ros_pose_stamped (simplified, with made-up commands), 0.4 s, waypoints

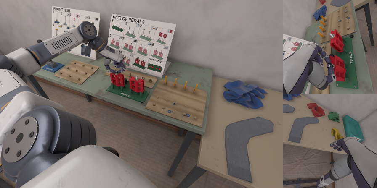R 425 -441 254, 0 0 -100, 100 0 0, 96, tips 15 -12 123, 21 106 124, 4 106 125, -13 107 122, -28 104 102. L 394 558 107, 0 0 -100, -74 67 0, 5, tips 18 -33 106, 18 -60 108, 7 -45 63, -10 -43 56, -22 -41 51. Base. Head 47 46. Camera 104 59 534, 47 51 -72, 74 -68 0
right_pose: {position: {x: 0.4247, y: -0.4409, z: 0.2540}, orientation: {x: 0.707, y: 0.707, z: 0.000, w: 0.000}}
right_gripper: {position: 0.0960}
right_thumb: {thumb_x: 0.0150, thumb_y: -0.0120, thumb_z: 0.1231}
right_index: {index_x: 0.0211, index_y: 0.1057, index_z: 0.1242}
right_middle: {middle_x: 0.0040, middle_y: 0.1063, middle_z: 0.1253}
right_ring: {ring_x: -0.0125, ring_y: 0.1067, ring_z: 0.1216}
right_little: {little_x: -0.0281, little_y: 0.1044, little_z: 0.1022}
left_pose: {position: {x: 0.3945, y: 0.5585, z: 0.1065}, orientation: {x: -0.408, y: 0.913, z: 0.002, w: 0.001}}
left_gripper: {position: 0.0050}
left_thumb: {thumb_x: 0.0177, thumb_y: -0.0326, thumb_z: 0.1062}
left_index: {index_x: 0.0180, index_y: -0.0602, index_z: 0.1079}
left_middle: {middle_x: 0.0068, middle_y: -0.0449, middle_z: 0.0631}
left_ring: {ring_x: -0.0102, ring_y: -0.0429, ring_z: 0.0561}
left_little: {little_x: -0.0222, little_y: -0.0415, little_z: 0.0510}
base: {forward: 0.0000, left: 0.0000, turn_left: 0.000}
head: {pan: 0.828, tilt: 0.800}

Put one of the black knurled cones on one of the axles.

right_pose: {position: {x: 0.4253, y: -0.4405, z: 0.2541}, orientation: {x: 0.707, y: 0.707, z: 0.000, w: 0.000}}
right_thumb: {thumb_x: 0.0149, thumb_y: -0.0120, thumb_z: 0.1231}
left_pose: {position: {x: 0.3954, y: 0.5572, z: 0.1045}, orientation: {x: 0.007, y: 1.000, z: 0.002, w: 0.001}}
left_gripper: {position: 0.0000}
left_thumb: {thumb_x: 0.0209, thumb_y: -0.0566, thumb_z: 0.0913}
left_index: {index_x: 0.0240, index_y: -0.0362, index_z: 0.0900}
left_middle: {middle_x: 0.0068, middle_y: -0.0450, middle_z: 0.0630}
left_ring: {ring_x: -0.0102, ring_y: -0.0424, ring_z: 0.0566}
left_little: {little_x: -0.0218, little_y: -0.0415, little_z: 0.0509}
